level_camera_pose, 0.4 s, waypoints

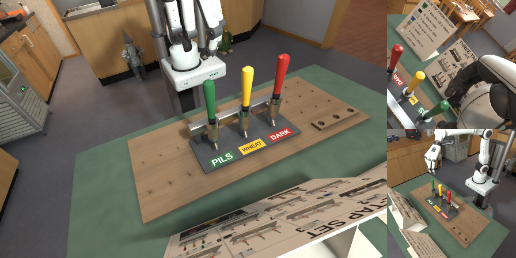R -16 169 441, 0 100 -1, 67 -1 -74, 50, tips 21 31 177, 33 102 178, 9 102 178, -14 57 94, -30 55 84. Base. Camera 518, -10 70 71, 99 14 0
R496542360500600499567499426050t500500500i500500500m500500500r500500500l500500500 B500500500

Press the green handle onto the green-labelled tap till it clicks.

R494536366500600500567500426050
